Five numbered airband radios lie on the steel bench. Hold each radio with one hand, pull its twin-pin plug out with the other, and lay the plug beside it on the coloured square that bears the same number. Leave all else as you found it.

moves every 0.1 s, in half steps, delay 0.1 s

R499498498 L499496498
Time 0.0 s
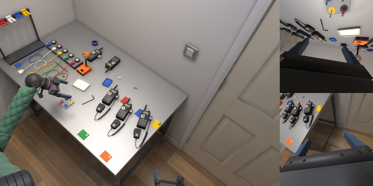C554 R562784333502561579599509490110e571830192 L417784457571566525463504593110e317826365

R499494498 L499494498
R499490498e500494504 L500490496e502492504
R500482496e499486503 L500482496e501484502
R500474496e499478503 L499474498e501476502
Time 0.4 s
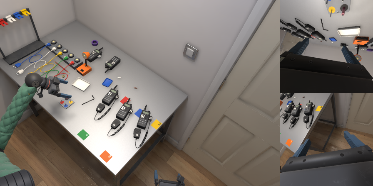C554 R562783333502561579599509490110e571829192 L417783457571566525463504593110e317825365

R498470496e499472503 L499468498e501470502
R499464498e500466504 L499462498e501462502
R499456498e500460504 L498456496e502458504
R499448498e503456507 L498448496e501454506
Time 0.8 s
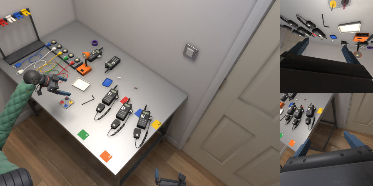C554 R562776333502561579599509490110e571823192 L417776457571566525463504593110e317819365

R499444498e504454509 L501444497e500452511
R501448497e503456507 L501448497e501452508
R500454496e500458504 L499452498e502456504
R498458496e499460503 L498454496e502458504
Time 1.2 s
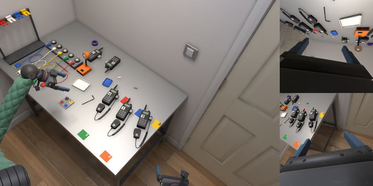C554 R562765333502561579599509490110e572813193 L417765457571566525463504593110e317809366

R499454498e500458504 L498452496e500456504
R499456498e500458504 L499454498e500456504
R498458496e499460503 L499458498e501456502
R500456496e499460503 L498456496e501458502
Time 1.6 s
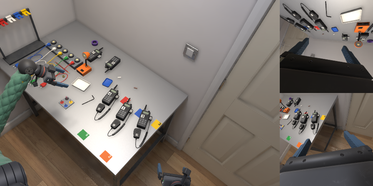C554 R562756333502561579599509490110e572804193 L417756457571566525463504593110e317800366

R500454496e501460506 L500454496e502456504
R499456498e501460506 L501454497e502456506
R499460498e500460504 L499458498e502458504
R499456498e500460504 L498454496e502456504
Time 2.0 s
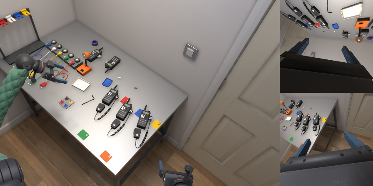C554 R562747333502561579599509490110e572795193 L417747457571566525463504593110e317791366

R498454496e500458504 L498454496e502456504
R498454496e500458504 L498454496e502456504
R500456496e500458504 L499454498e502454504
R501454497e501458506 L501452497e501454506
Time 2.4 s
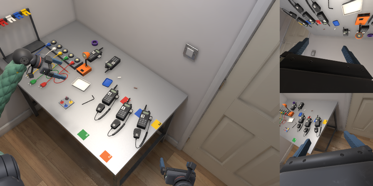C554 R562738333502561579599509490110e572786193 L417738457571566525463504593110e317782366

R499456498e501460506 L500454496e501456506
R498456496e501460506 L498456496e502458504
R498458496e499462503 L498458496e502458504
R500456496e500460504 L498456496e502458504
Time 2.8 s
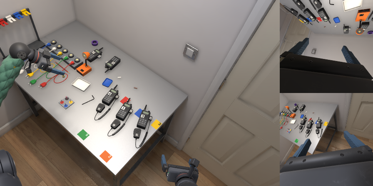C554 R562729333502561579599509490110e572776193 L417729457571566525463504593110e317772366

R501456497e500460504 L501456497e502456504
R499456498e500460504 L501456497e502456504
R498456496e500460504 L498454496e502456504
R498456496e500460504 L498454496e502456504
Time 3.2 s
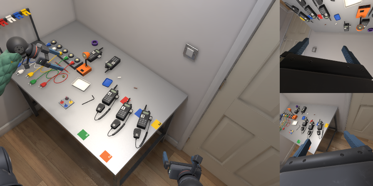C554 R562720333502561579599509490110e572768192 L417720457571566525463504593110e317763366

R498454496e501458506 L498454496e501454506
R498454496e501458506 L498454496e501454506
R500456496e501460506 L499454498e502456506
R501458497e500462504 L501456497e502458506
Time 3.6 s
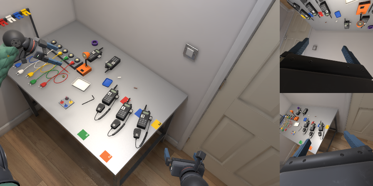C554 R562711333502561579599509490110e572758192 L417711457571566525463504593110e317754366

R499456498e501460506 L500456496e502456506
R498456496e501460506 L498454496e502456504
R498454496e501458506 L498454496e502454506
R500458496e499460503 L498458496e502456504
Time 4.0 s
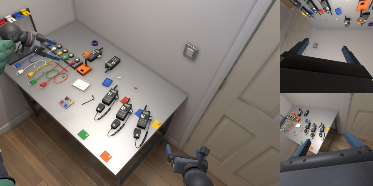C554 R562701333502561579599509490110e572747192 L417701457571566525463504593110e317743366

R500466496e496464502 L500464496e502460499
R498472496e494470501 L500470496e502466499
R498478496e497478503 L498478496e502476504
R499486498e501490506 L498486496e502486506
